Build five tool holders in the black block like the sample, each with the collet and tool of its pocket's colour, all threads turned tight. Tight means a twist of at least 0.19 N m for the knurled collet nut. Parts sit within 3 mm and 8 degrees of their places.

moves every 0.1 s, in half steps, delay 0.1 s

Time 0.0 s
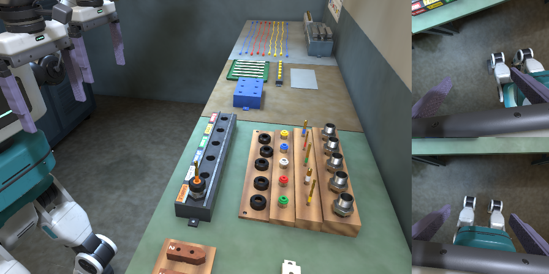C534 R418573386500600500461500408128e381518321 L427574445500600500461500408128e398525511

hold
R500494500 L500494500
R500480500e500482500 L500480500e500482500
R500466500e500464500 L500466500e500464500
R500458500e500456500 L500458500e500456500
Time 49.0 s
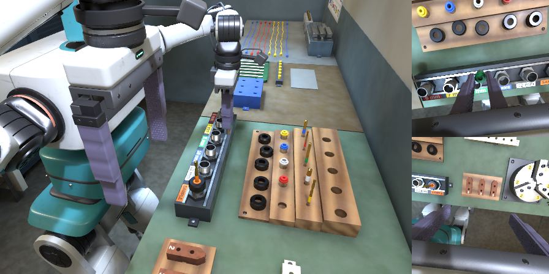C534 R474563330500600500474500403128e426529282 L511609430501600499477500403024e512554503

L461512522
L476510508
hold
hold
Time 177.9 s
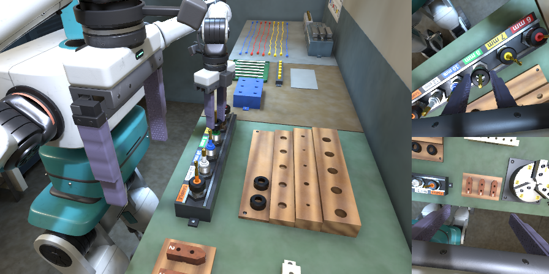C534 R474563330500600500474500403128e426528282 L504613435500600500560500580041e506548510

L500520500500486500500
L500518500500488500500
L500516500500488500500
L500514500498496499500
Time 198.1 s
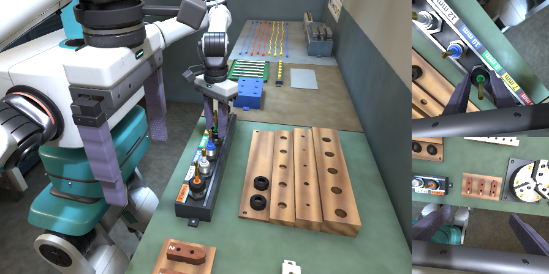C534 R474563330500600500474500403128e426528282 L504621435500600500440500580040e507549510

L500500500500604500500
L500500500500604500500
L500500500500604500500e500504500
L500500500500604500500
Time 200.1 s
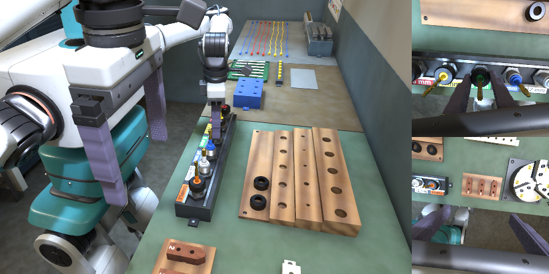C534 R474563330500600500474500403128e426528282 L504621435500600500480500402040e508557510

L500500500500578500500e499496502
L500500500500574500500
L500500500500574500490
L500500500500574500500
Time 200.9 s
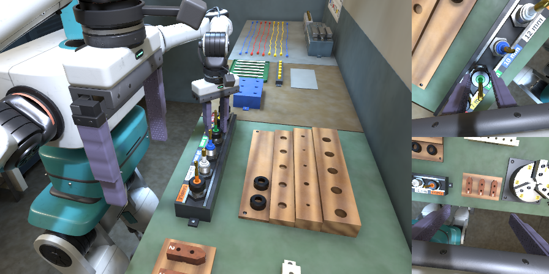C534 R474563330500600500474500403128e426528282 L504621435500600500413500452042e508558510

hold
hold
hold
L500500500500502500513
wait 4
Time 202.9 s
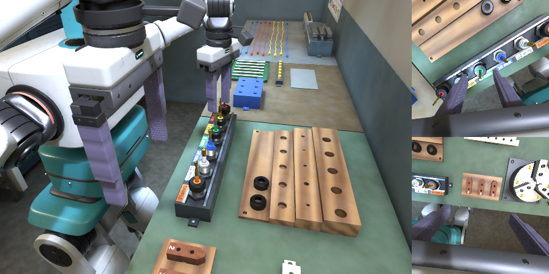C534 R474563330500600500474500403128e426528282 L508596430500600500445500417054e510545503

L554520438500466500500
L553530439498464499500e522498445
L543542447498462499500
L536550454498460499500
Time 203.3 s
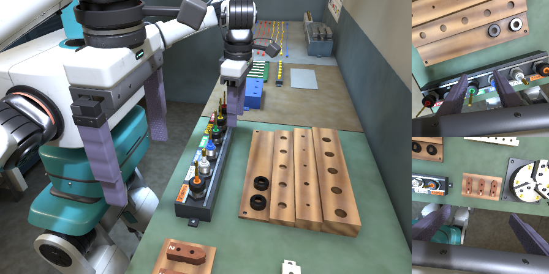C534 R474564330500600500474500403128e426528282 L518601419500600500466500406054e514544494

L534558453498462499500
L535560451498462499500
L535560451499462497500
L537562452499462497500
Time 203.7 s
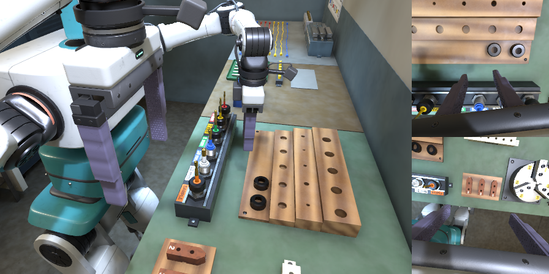C534 R474563330500600500474500403128e426528282 L525614408499600500495500400054e518549484

L537562452498462499500
L532554456498466499500
L523542465498474499500
L515526478498484499500
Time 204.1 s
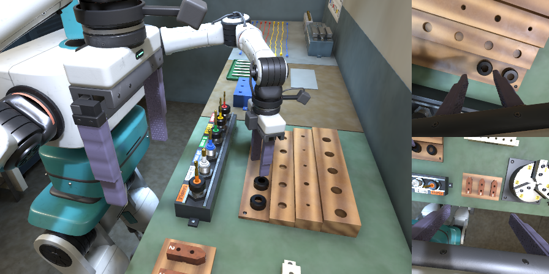C534 R474563330500600500474500403128e426528282 L533626399500600501522501402054e521554473

L507510493
hold
hold
L500500500500500500500
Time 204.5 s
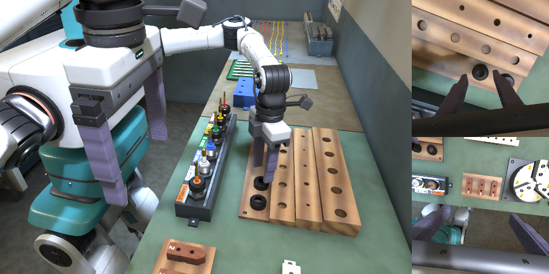C534 R474563330500600500474500403128e426528282 L534628397500600500526500404054e521556471

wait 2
L498518499
L500536500
L500542500
L500536500
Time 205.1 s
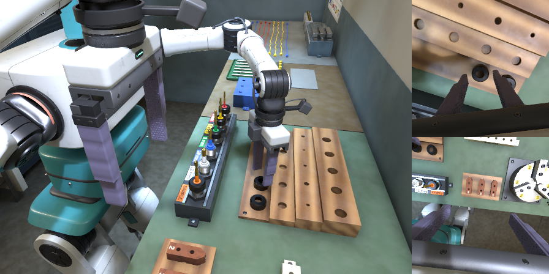C534 R474563330500600500474500403128e426528282 L534633397500600500526500404054e521559470

L500520500
L500506500
hold
L499500502500500500478
hold
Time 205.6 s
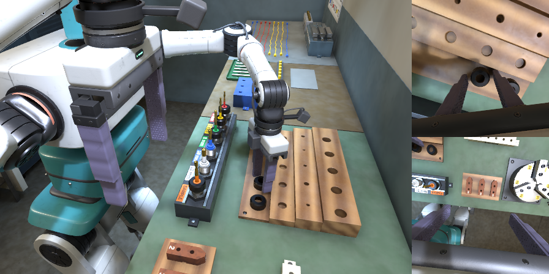C534 R474563330500600500474500403128e426528282 L534637397500600500526500404054e521561470

hold
hold
hold
hold
L501492498500496500500
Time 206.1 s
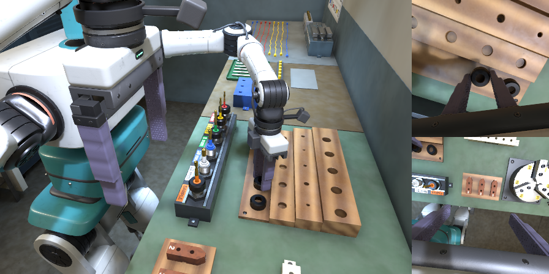C534 R474563330500600500474500403128e426528282 L534637397500600500526500404041e521561471

L501476498500488500500
L497452501500478500500
L491430506500470500500
L483426510500464500500e494454516
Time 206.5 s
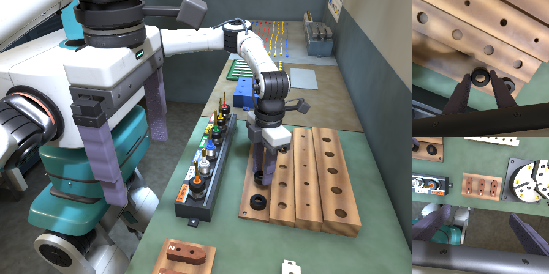C534 R474563330500600500474500403128e426528282 L533630397500600500538500407041e521558471

L476440515500462500500
L469450518500462500500
L461450522500462500500
L457444524502462501500
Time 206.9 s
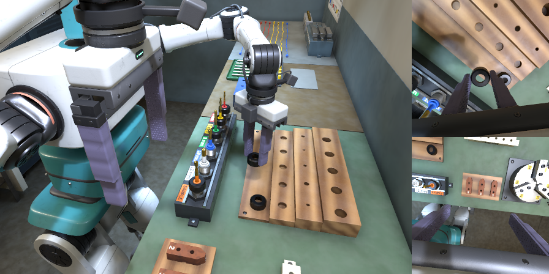C534 R474563330500600500474500403128e426528282 L528617400501600500562499422041e520550475

L454444525502462501500
L456446526499462502500
L456446526499462502500
L457448524502462501500
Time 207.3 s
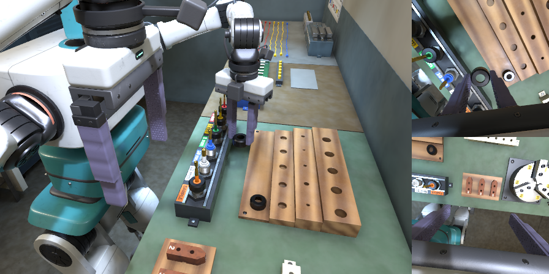C534 R474563330500600500474500403128e426528282 L518605406500600499582499443041e518543481

L459456521502462501500
L456466526502462501500
L443476534499464502500e480472530
L442486533499468502500
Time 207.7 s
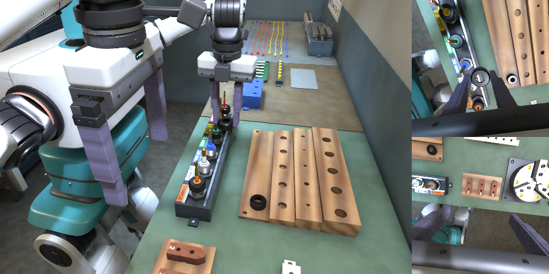C534 R474563330500600500474500403128e426528282 L508596412500600500595500468041e515537485

L453496526500474500500
L471500514502482501500
hold
L497500501
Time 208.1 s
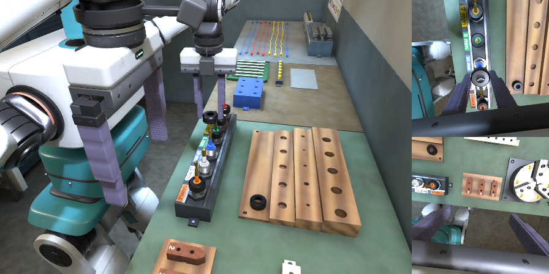C534 R474563330500600500474500403128e426528282 L499595416500600500599500485041e512533490

hold
hold
L500500500500454500500
L502500501500414500500
L500508500498430499500
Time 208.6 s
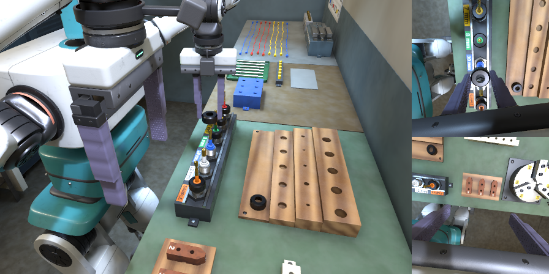C534 R474563330500600500474500403128e426528282 L499595417500600500600500498041e511532490

L500520500498464499500
L500532500500474500500e500502500
L500542500500470500500e501504498
L501546498500466500500e506508499
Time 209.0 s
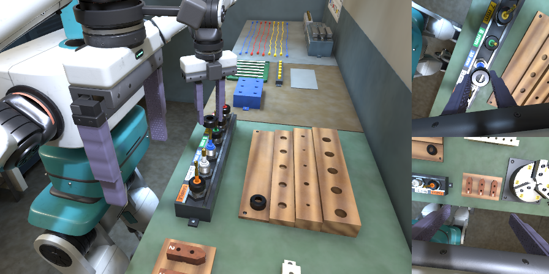C534 R474563330500600500474500403128e426528282 L499600417500600500593500536041e511532491

L500548500500466500500e508512496
L500546500500466500500e507512497
L500544500500468500500e507512497
L500534500500476500500e505508496
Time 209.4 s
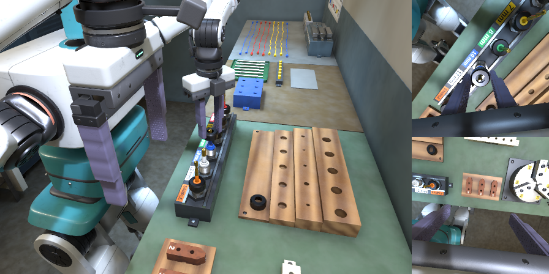C534 R474563330500600500474500403128e426528282 L500610417500600500581500559041e512534490

L500526500500482500500
L500520500498486499500
L500518500500488500500
L500514500500488500500
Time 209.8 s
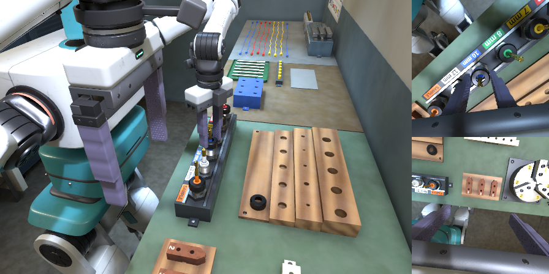C534 R474563330500600500474500403128e426528282 L500617417500600500570500572041e513536489

L500514500500496500500
L500508500500536500500
L500502500500578500500
L500502500500598500500e504514501
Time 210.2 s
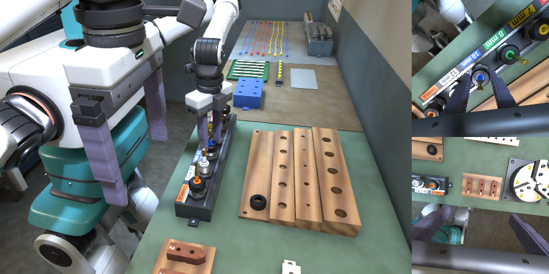C534 R474563330500600500474500403128e426528282 L499619417500600500574500567041e514537489

L500502500500602500500
L500502500500602500500
L500502500500602500500
L500502500500602500500e503510499
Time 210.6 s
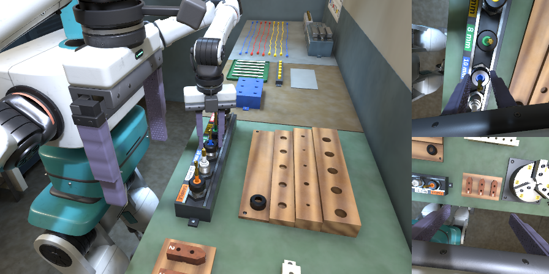C534 R474563330500600500474500403128e426528282 L500619417500600500600500499041e515541489

L500502500500602500500
L500502500500602500500
L500502500500602500500
L500502500500602500500e503512499
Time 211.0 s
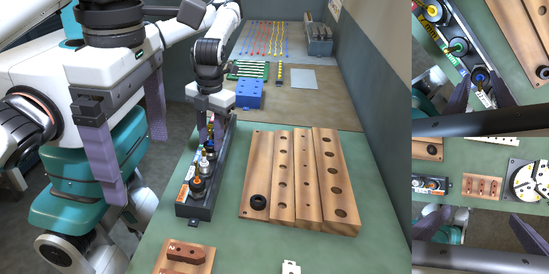C534 R474563330500600500474500403128e426528282 L500619417500600500572500430041e515544490

L500502500500602500500
L500502500500602500500
L500502500500602500500
L500502500500602500500e503512499
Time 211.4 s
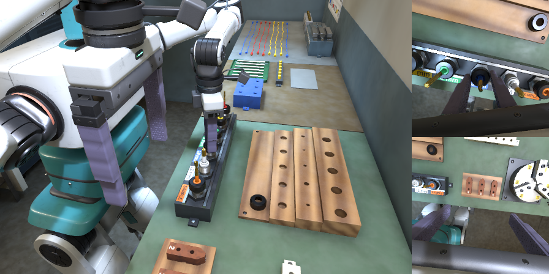C534 R474563330500600500474500403128e426528282 L500619417500600500504500400041e516547490

L500502500500602500500
L500502500500602500500e502508501
L500502500500602500500
L500502500500602500500
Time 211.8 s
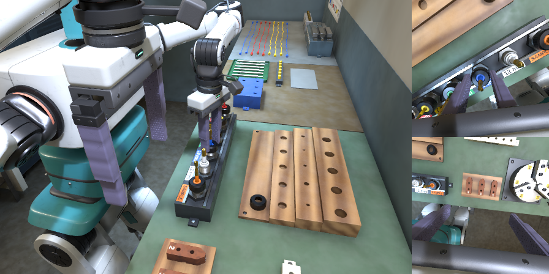C534 R474563330500600500474500403128e426528282 L500619417500600500434500425041e517549490

L500502500500594500510
L500502500500558500508
L500502500500522500500
hold
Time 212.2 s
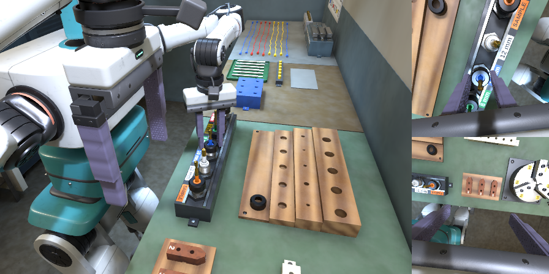C534 R474563330500600500474500403128e426528282 L499619417500600500402500479051e517552489

hold
hold
hold
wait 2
L500500500500454500500e498490499
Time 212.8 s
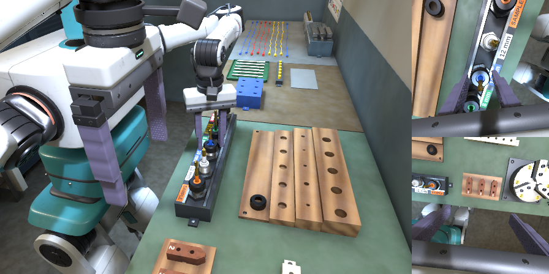C534 R474563330500600500474500403128e426528282 L499619417500600500402500480049e517552489

L500500500500406500500
L500500500500390500500e497486501
L500500500500390500500
L500500500500390500500
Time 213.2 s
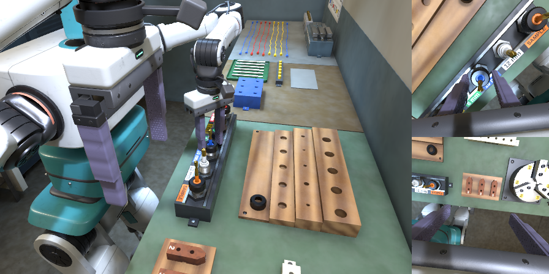C534 R474563330500600500474500403128e426528282 L499620417500600500427500432049e517550490

L500500500500390500500e497486501
L500500500500388500500
L500500500500388500500
L500500500498390499500e496486502
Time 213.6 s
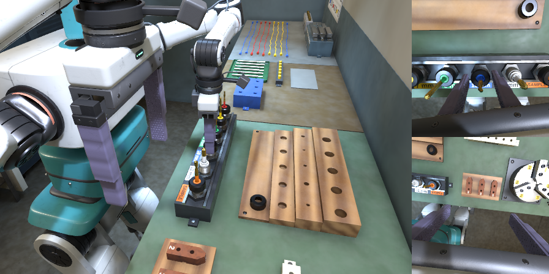C534 R474563330500600500474500403128e426528282 L500620417500600500501500400049e516547489

L500500500498390499500
L500500500500390500500e496482502
L500502500499390502500
L500500500500390500500
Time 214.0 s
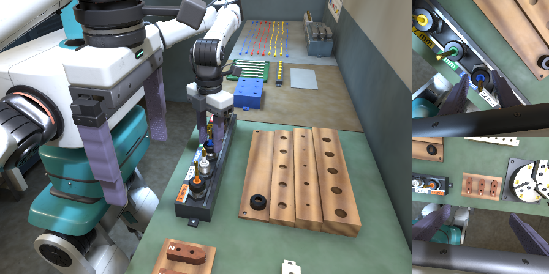C534 R474563330500600500474500403128e426528282 L499620417500600500574500433049e516544489

L500500500500388500500e496482499
L500500500500388500500
L500500500500390500500
L500500500500390500500e496482499
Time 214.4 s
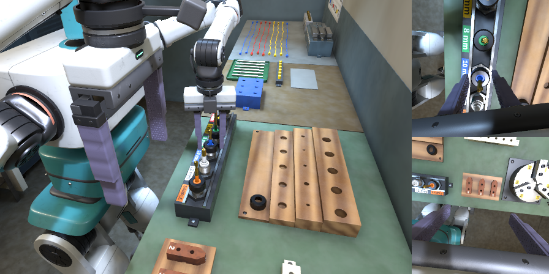C534 R474563330500600500474500403128e426528282 L500620417500600500599500510049e515540489

L500500500498390499500
L500500500500390500500
L500500500500390500500e494482498
L500500500500390500500
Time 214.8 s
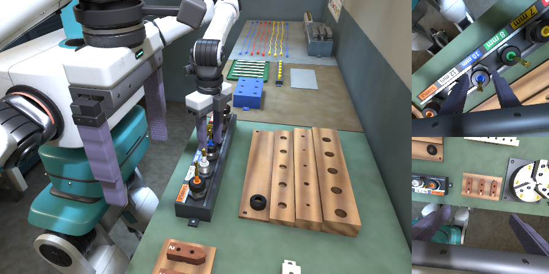C534 R474563330500600500474500403128e426528282 L500620417500600500560500580049e514537489

L500500500500390500500
L500500500500388500500e492478494
L500500500500388500500
L500500500500390500500
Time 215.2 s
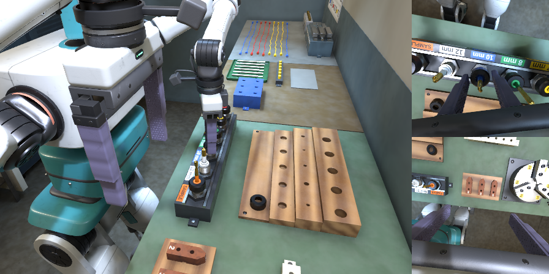C534 R474563330500600500474500403128e426528282 L500620417500600500481500598049e512533488

L500500500500398500483
L500500500500434500500e493482496
L500500500500472500500
hold
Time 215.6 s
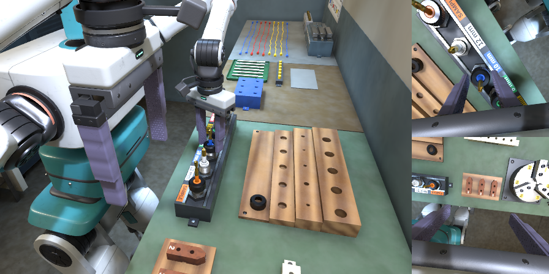C534 R474563330500600500474500403128e426528282 L500620417500600500421500562049e510528487

hold
hold
hold
hold
L500500500500546500500
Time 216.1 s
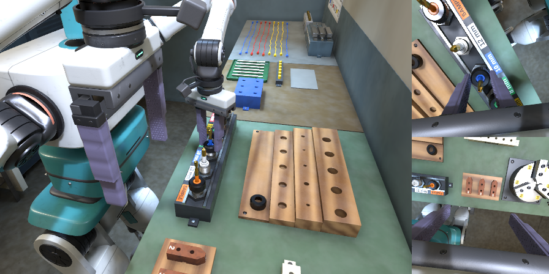C534 R474563330500600500474500403128e426528282 L500620417500600500420500561041e510528487

L500500500500594500500
L500500500500610500500
L500500500500610500500e507518504
L500500500500612500500
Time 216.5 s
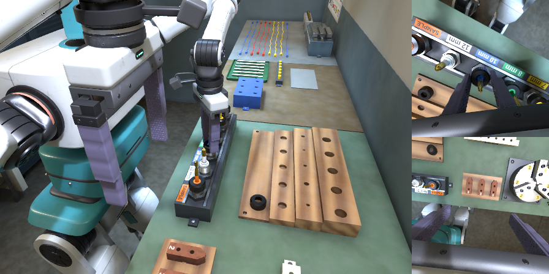C534 R474563330500600500474500403128e426528282 L499620417500600500473500596041e512532488

L500500500500612500500
L500500500500610500500
L500500500500610500500e504514501
L500500500500612500500
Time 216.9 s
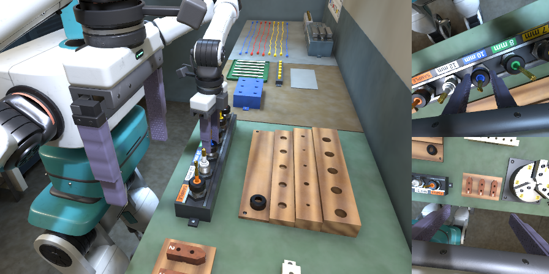C534 R474563330500600500474500403128e426528282 L499620417500600500553500585041e513537489

L500500500500612500500
L500500500500612500500
L500500500500612500500e503510502
L500500500500610500500
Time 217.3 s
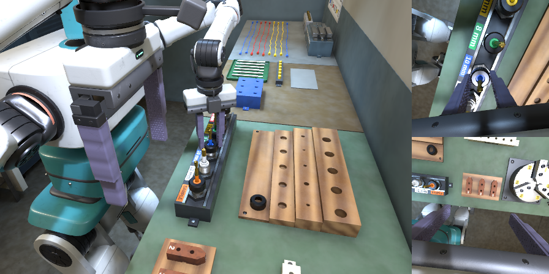C534 R474563330500600500474500403128e426528282 L499620417500600500599500516041e515541489

L500500500500610500500
L500500500500612500500
L500500500500612500500e503512499
L500500500500610500500
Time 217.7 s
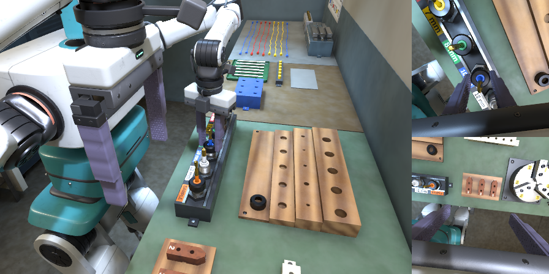C534 R474563330500600500474500403128e426528282 L499620417500600500578500438041e516544490

L500500500500610500500
L500500500500612500500
L501500498500612500500e503510499
L501500498500612500500
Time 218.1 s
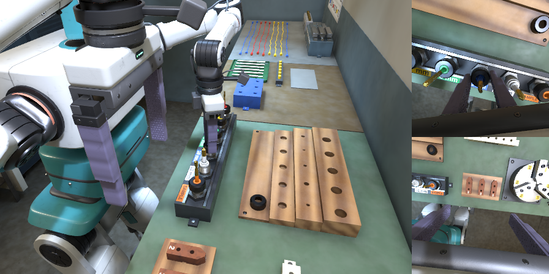C534 R474563330500600500474500403128e426528282 L499620417500600500507500400041e516547490

L501500498498612499500
L500500500498610499500e501508503
L500500500500610500500
L501500498500612500500
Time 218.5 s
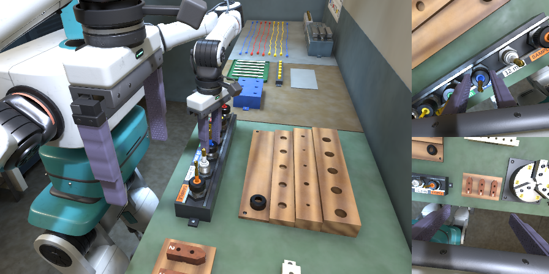C534 R474563330500600500474500403128e426528282 L499620417500600500431500428041e517549490

L501500498500604500510
L500500500500564500509
L500500500500524500500
hold
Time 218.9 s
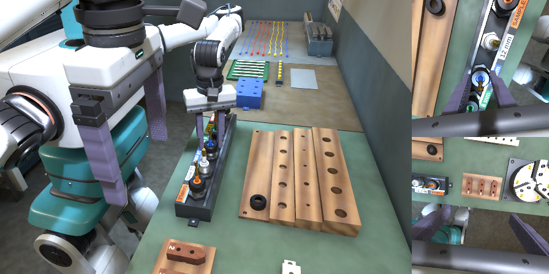C534 R474563330500600500474500403128e426528282 L500620417500600500402500480050e517552490

hold
hold
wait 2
L500500500500454500500e498490499
L500500500500408500500
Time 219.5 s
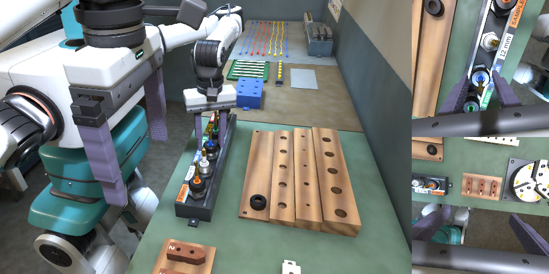C534 R474563330500600500474500403128e426528282 L499620417500600500403500476050e517552490

L500500500500390500500
L500500500500390500500e497484501
L500500500500390500500
L500500500500388500500
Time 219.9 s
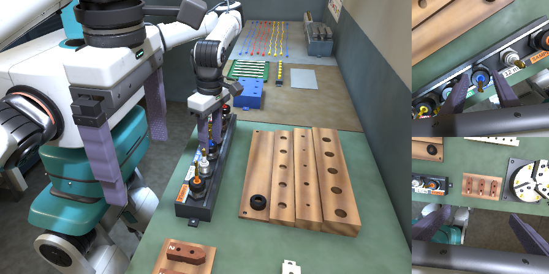C534 R474563330500600500474500403128e426528282 L500620417500600500451500413050e517549490

L500500500500388500500
L500500500500390500500e497486498
L500500500500390500500
L500500500498390499500
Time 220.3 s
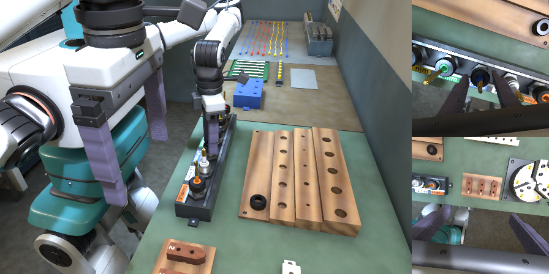C534 R474563330500600500474500403128e426528282 L500620417500600500531500405050e516547489

L500500500498390499500e494482501
L500500500500388500500
L500500500499388502500
L500500500499390502500
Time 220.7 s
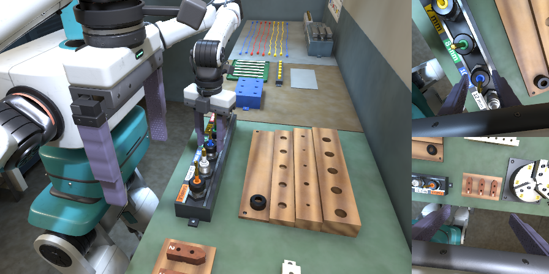C534 R474563330500600500474500403128e426528282 L500620417500600500591500460050e515543489

L500500500500390500500e495478497
L500500500500390500500
L500500500500390500500
L500500500500390500500
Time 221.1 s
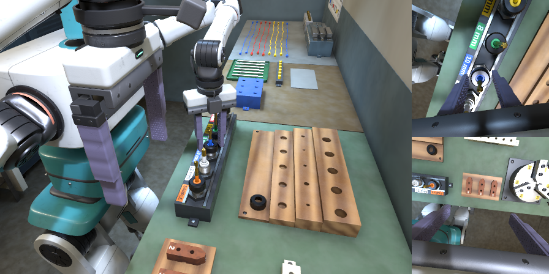C534 R474563330500600500474500403128e426528282 L499620417500600500592500540050e514540489

L500500500500390500500e494480498
L500500500500390500500
L500498500500388500500
L500500500500388500500
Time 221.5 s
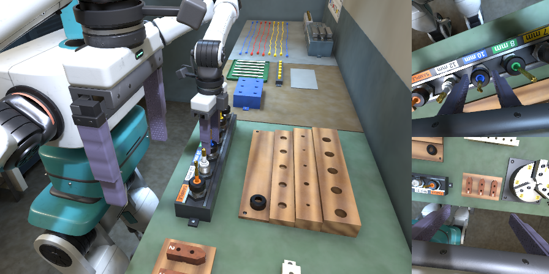C534 R474563330500600500474500403128e426528282 L499620417500600500532500595050e513536489

L500500500500390500500e492478494
L500500500500390500500
L500500500500390500500
L500500500500396500483
